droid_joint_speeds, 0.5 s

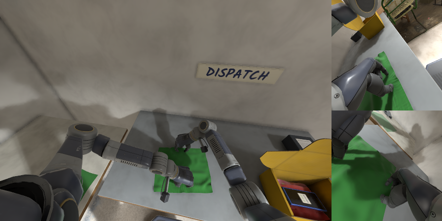R joints 6 39 -34 58 56 -83 -78, 502 -14 15, 0 0 -100, -14 99 0, 17, tips 15 24 124, 15 70 126, 6 44 75, -10 40 66, -22 39 60. L joints 30 64 -121 103 51 -32 7, 315 -38 15, 0 -1 -100, -14 99 -1, 17, tips 15 -25 125, 15 -70 126, 6 -43 74, -10 -40 66, -21 -39 60. Torso joints 618. Base. Head 10 42. Camera 115 15 686, 73 13 -67, 17 -98 0

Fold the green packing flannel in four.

[0.00, 0.00, 0.00, 0.00, 0.00, 0.00, 0.00, 0.94, -0.001, 0.012, 0.002, 0.002, -0.014, 0.001, 0.000, 0.000, 0.000, 0.000, 0.000, 0.000, 0.000, 0.000, 0.000, 0.00, 0.00, 0.00, 0.00, 0.00, 0.00, 0.00, 0.96, 0.000, -0.015, 0.001, 0.001, 0.018, 0.000, 0.000, 0.000, 0.000, 0.000, 0.000, 0.000, 0.000, 0.000, 0.000, 0.000, 0.000, 0.000, 0.000, 0.00, 0.00]
